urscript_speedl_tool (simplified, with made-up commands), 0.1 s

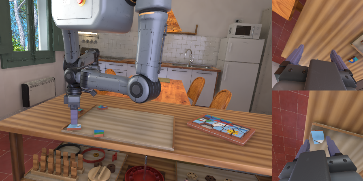R -264 362 849, 0 100 0, -24 0 97, 59. L -298 290 1406, 0 100 0, 26 0 -97, 94. Base. Camera 423, 2 23 97, 100 -7 0

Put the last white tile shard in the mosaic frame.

right: speedl(in_tool([-0.008, 0.013, 0.062, 0.00, 0.00, 0.00]), a=5)
right: rq_move(95)
left: speedl(in_tool([0.000, 0.000, 0.000, 0.00, 0.00, 0.00]), a=5)
left: rq_move(0)
set_base([0.000, 0.000, 0.00])
